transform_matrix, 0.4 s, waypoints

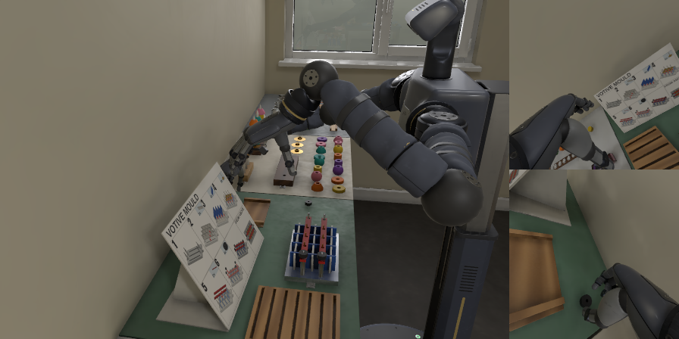R 671 -238 39, -1 0 -100, 71 70 0, 22, tips 15 21 125, 15 73 125, 7 44 74, -10 40 66, -21 39 59. L 450 400 426, 0 0 -100, -100 0 0, 96, tips 15 12 123, 21 -106 124, 4 -106 125, -13 -107 122, -28 -104 102. Base. Camera 319 1250 813, 16 -90 -41, -98 -17 -1
right matrix: -0.704 0.710 -0.005 0.671 0.710 0.704 -0.001 -0.238 0.003 -0.004 -1.000 0.039; gripper: 0.022; thumb: 0.015 0.021 0.125; index: 0.015 0.073 0.125; middle: 0.007 0.044 0.074; ring: -0.010 0.040 0.066; little: -0.021 0.039 0.059
left matrix: 0.000 -1.000 0.000 0.450 -1.000 0.000 -0.001 0.400 0.001 0.000 -1.000 0.426; gripper: 0.096; thumb: 0.015 0.012 0.123; index: 0.021 -0.106 0.124; middle: 0.004 -0.106 0.125; ring: -0.013 -0.107 0.122; little: -0.028 -0.104 0.102
base: 0.000 0.000 0.000

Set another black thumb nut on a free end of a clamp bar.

right matrix: -0.710 0.704 -0.002 0.671 0.704 0.710 -0.003 -0.238 0.000 -0.004 -1.000 0.029; index: 0.015 0.073 0.126; middle: 0.006 0.043 0.074; little: -0.021 0.040 0.059
left matrix: 0.000 -1.000 0.000 0.450 -1.000 0.000 -0.001 0.399 0.001 0.000 -1.000 0.426
base: 0.000 0.000 0.001
